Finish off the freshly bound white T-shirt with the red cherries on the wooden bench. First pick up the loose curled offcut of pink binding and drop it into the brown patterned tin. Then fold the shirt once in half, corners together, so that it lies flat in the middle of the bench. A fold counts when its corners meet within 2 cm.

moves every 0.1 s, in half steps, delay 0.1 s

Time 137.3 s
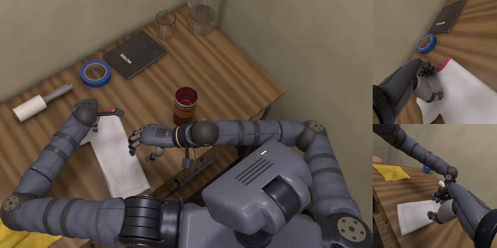C558 R490760380460591490411463526033t515523625i521570626m504571626r487571621l473573609e611733387 L446791426500600500519500402054t515488624i521419625m504419625r487419621l473416609e420740328

hold
L500496500
R507496502 L497476499
R513490506 L492454497500502500500
R516486507 L484440491500512500500
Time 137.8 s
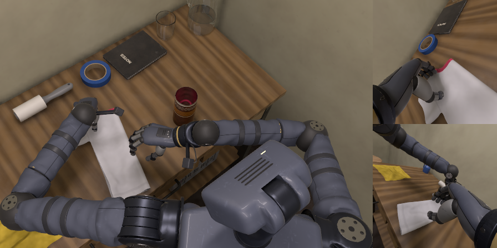C558 R491759381460591490411463526033t515523625i521570626m504571626r487571621l473573609e611733388 L446788426500600500519500402054t515488624i521419625m504419625r487419621l473416609e419739328

R517486506 L478436487502520499500
R516488507 L478446487502526499500e479404480
R513492506 L483458489502528499500e491448482
R511492506 L479466491502528499500e500510477
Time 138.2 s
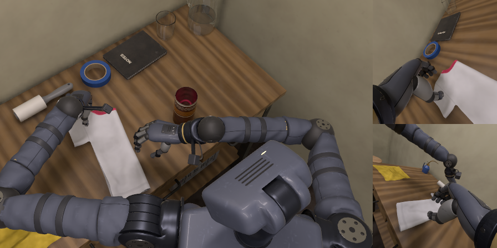C558 R494756382460591490411463525033t515523625i521570626m504571626r487571621l473573609e615731388 L442776424500600501503501400054t515488624i521419625m504419625r487419621l473416609e415722324

R509492507 L473470487502532499500e504542471
R508492505 L469472486504534499500
R510492503 L468474484504534499500
R512492504 L470476484502534499500
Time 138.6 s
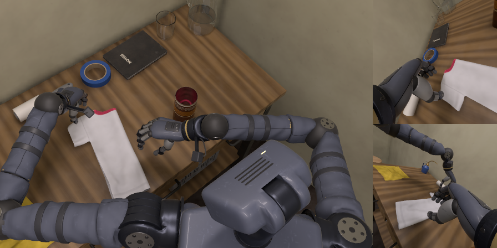C558 R496755383460591490411463526033t515523625i521570626m504571626r487571621l473573609e617729388 L436769421501600503479503402054t515488624i521419625m504419625r487419621l473416609e415727319

R510492505 L471480485502534499500
R510494505 L471482485502534499500
R510494505 L468482484502536499500
R510492505 L468480484502536499500
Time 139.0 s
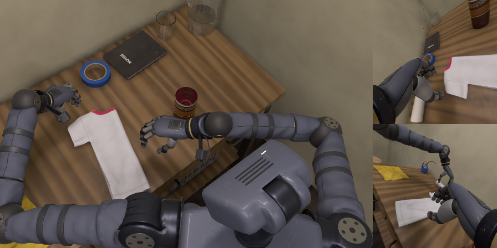C558 R499753384460591490411463526033t515523625i521570626m504571626r487571621l473573609e619728388 L430765418503600504455505411054t515488624i521419625m504419625r487419621l473416609e416731317

R510492505 L468478484502534499500
R511492506 L468478482502534499500
R511492506 L466480483502532499500
R510492505 L466480483502528499500
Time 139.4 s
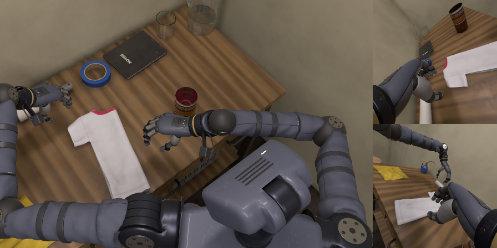C558 R501752385460591490411463526033t515523625i521570626m504571626r487571621l473573609e621727388 L422760414506600505433508426054t515488624i521419625m504419625r487419621l473416609e416729320

R510492503 L468478484502526499500e495464510
R510492503 L473482485502520499500e495464508
R510494503 L476486488500514500500e497470508
R508496503 L484490491500510500500
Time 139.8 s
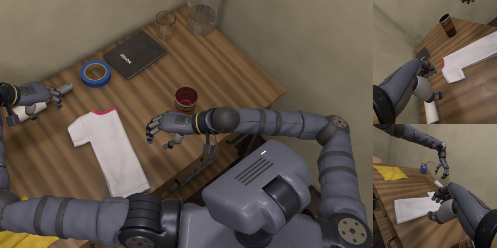C558 R503750386460591490411463526033t515523625i521570626m504571626r487571621l473573609e623725388 L416756411507600506421509439054t515488624i521419625m504419625r487419621l473416609e415722322

L492494495
L497500497
hold
hold
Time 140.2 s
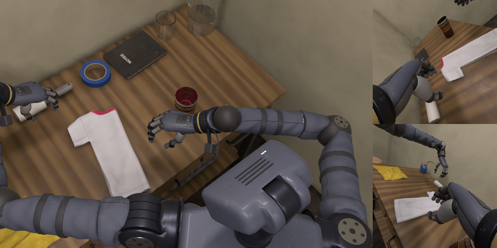C558 R503750387460591490411463526033t515523625i521570626m504571626r487571621l473573609e624725388 L414755410507600506419509442054t515488624i521419625m504419625r487419621l473416609e415720323

hold
hold
hold
hold
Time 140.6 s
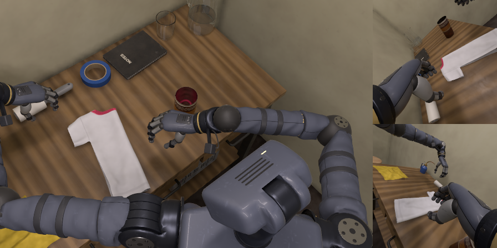C558 R503750387460591490411463526033t515523625i521570626m504571626r487571621l473573609e624725388 L414755410507600506419509441054t515488624i521419625m504419625r487419621l473416609e415720323

hold
hold
